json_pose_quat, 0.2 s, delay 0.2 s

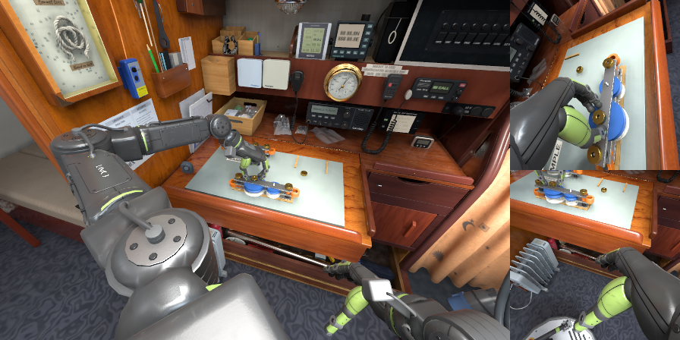R 281 141 64, -42 30 -86, 73 67 -12, 96, tips 15 -12 123, 21 106 124, 4 106 125, -13 107 122, -28 104 102. L 333 537 73, 0 0 -100, -96 27 0, 29, tips 15 -25 124, 24 -69 125, 6 -69 124, -10 -41 59, -21 -40 54. Base. Head 59 38. Camera 63 78 527, 40 67 -62, 86 -51 0
{"right": {"position": [0.281, 0.141, 0.064], "rotation": [0.262, -0.402, -0.876, -0.051], "gripper": 0.096, "thumb": [0.015, -0.012, 0.123], "index": [0.021, 0.106, 0.124], "middle": [0.004, 0.106, 0.125], "ring": [-0.013, 0.107, 0.122], "little": [-0.028, 0.104, 0.102]}, "left": {"position": [0.333, 0.537, 0.073], "rotation": [0.001, 0.605, -0.797, -0.001], "gripper": 0.029, "thumb": [0.015, -0.025, 0.124], "index": [0.024, -0.069, 0.125], "middle": [0.006, -0.069, 0.124], "ring": [-0.010, -0.041, 0.059], "little": [-0.021, -0.040, 0.054]}, "base": [0.000, 0.000, 0.000], "head": [1.037, 0.672]}

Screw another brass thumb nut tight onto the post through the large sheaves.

{"left": {"position": [0.332, 0.536, 0.073], "rotation": [0.002, 0.795, -0.606, -0.001], "gripper": 0.030, "thumb": [0.015, -0.024, 0.125], "middle": [0.006, -0.069, 0.125], "ring": [-0.010, -0.040, 0.064], "little": [-0.022, -0.040, 0.057]}}
